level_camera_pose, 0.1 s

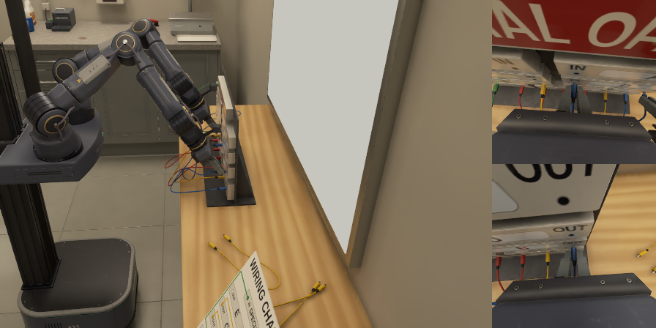R -60 816 1326, 56 82 8, 14 0 -99, 10. L -85 755 1523, 56 82 8, 14 1 -99, 11. Base. Camera 950, 2 51 86, 100 -4 0
R485704581556582508514500401010 L479689631556582508514501401011 B500500500

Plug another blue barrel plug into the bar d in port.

R486704582557582508514500401000 L482688631557582508514500401000
